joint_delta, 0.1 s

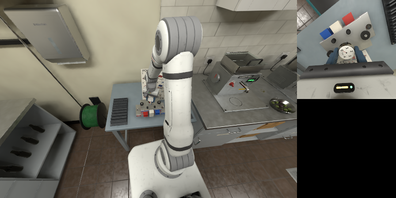R joints 0 23 125 1 33 32, 480 -1 1005, -1 1 -100, 54 84 0, 48. Torso joints 594. Base. Camera -2 132 1620, 62 -15 -77, -23 -97 0

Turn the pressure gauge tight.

R500501499494500805490 B500500500
